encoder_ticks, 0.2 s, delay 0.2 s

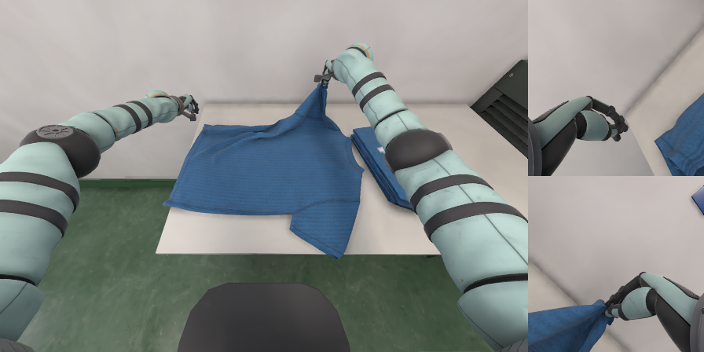R joints 82 27 -26 37 40 -53 37, 818 -225 185, 37 -2 -93, 93 -4 37, 0, tips 13 34 106, 18 43 106, 3 41 106. L joints 86 43 -94 40 78 -15 40, 794 285 76, 38 -3 -93, -92 7 -38, 0, tips 13 -47 102, 22 -41 102, 3 -39 102. Torso joints 207. Base. Head 0 45. Camera 163 0 518, 58 0 -82, 0 -100 0
2979,2360,1750,2469,2503,1442,2471,0,13,34,106,18,43,106,3,41,106,3028,2537,977,2507,2933,1877,2505,0,13,-47,102,22,-41,102,3,-39,102,207,0,0,2048,2047,2559

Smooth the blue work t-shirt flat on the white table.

2979,2360,1750,2471,2503,1441,2472,0,20,79,75,14,14,88,5,24,96,3030,2562,972,2563,2811,1867,2639,0,9,-31,106,23,-48,103,2,-49,104,207,0,0,2048,2047,2558
